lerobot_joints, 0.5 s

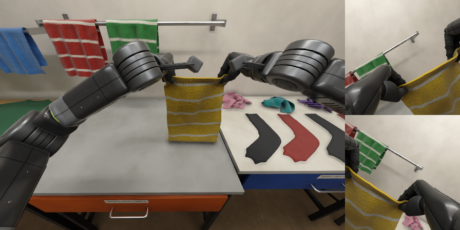R joints 109 54 -74 115 50 -64 65, 579 -173 514, 55 20 -81, 82 5 57, 0, tips 11 41 125, 21 49 125, 1 51 125, -13 47 121, -28 49 109. L joints 96 21 -59 108 30 -88 66, 578 4 514, 56 -20 -81, -81 5 -58, 0, tips 17 -41 124, 22 -51 126, 3 -48 125, -13 -47 122, -28 -49 110. Torso joints 211. Base. Head 0 30. Camera 147 -1 680, 80 0 -60, 0 -100 0
{"right_j1.pos": 108.7, "right_j2.pos": 54.1, "right_j3.pos": -73.8, "right_j4.pos": 114.6, "right_j5.pos": 49.7, "right_j6.pos": -64.3, "right_j7.pos": 65.1, "right_grip.pos": 0, "right_thumb_x.pos": 11.2, "right_thumb_y.pos": 40.7, "right_thumb_z.pos": 124.6, "right_index_x.pos": 21.3, "right_index_y.pos": 49.3, "right_index_z.pos": 125.3, "right_middle_x.pos": 1.3, "right_middle_y.pos": 51.0, "right_middle_z.pos": 125.3, "right_ring_x.pos": -12.6, "right_ring_y.pos": 47.1, "right_ring_z.pos": 121.2, "right_little_x.pos": -27.6, "right_little_y.pos": 48.7, "right_little_z.pos": 109.2, "left_j1.pos": 96.1, "left_j2.pos": 21.0, "left_j3.pos": -59.2, "left_j4.pos": 107.5, "left_j5.pos": 30.1, "left_j6.pos": -87.7, "left_j7.pos": 66.4, "left_grip.pos": 0, "left_thumb_x.pos": 16.9, "left_thumb_y.pos": -40.8, "left_thumb_z.pos": 124.1, "left_index_x.pos": 21.6, "left_index_y.pos": -51.5, "left_index_z.pos": 126.0, "left_middle_x.pos": 3.4, "left_middle_y.pos": -47.6, "left_middle_z.pos": 125.1, "left_ring_x.pos": -12.6, "left_ring_y.pos": -47.3, "left_ring_z.pos": 121.9, "left_little_x.pos": -27.6, "left_little_y.pos": -49.0, "left_little_z.pos": 109.6, "t1.pos": 211.4, "forward.pos": 0.0, "left.pos": 0.0, "turn_left.pos": 0.0, "pan.pos": 0.1, "tilt.pos": 29.8}

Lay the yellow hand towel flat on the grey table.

{"right_j1.pos": 106.6, "right_j2.pos": 58.6, "right_j3.pos": -73.6, "right_j4.pos": 124.3, "right_j5.pos": 59.0, "right_j6.pos": -72.0, "right_j7.pos": 68.1, "right_grip.pos": 0, "right_thumb_x.pos": 20.5, "right_thumb_y.pos": 82.2, "right_thumb_z.pos": 100.7, "right_index_x.pos": 18.4, "right_index_y.pos": 26.1, "right_index_z.pos": 113.3, "right_middle_x.pos": 4.7, "right_middle_y.pos": 39.6, "right_middle_z.pos": 119.5, "right_ring_x.pos": -12.6, "right_ring_y.pos": 47.0, "right_ring_z.pos": 121.2, "right_little_x.pos": -27.5, "right_little_y.pos": 49.5, "right_little_z.pos": 109.2, "left_j1.pos": 91.1, "left_j2.pos": 21.0, "left_j3.pos": -57.4, "left_j4.pos": 116.5, "left_j5.pos": 38.3, "left_j6.pos": -99.6, "left_j7.pos": 72.3, "left_grip.pos": 0, "left_thumb_x.pos": 21.1, "left_thumb_y.pos": -79.5, "left_thumb_z.pos": 101.3, "left_index_x.pos": 18.2, "left_index_y.pos": -26.5, "left_index_z.pos": 113.0, "left_middle_x.pos": 5.3, "left_middle_y.pos": -36.2, "left_middle_z.pos": 118.6, "left_ring_x.pos": -12.6, "left_ring_y.pos": -47.2, "left_ring_z.pos": 121.9, "left_little_x.pos": -27.5, "left_little_y.pos": -49.4, "left_little_z.pos": 109.6, "t1.pos": 211.5, "forward.pos": 0.2, "left.pos": 0.0, "turn_left.pos": 0.0, "pan.pos": 0.1, "tilt.pos": 29.8}
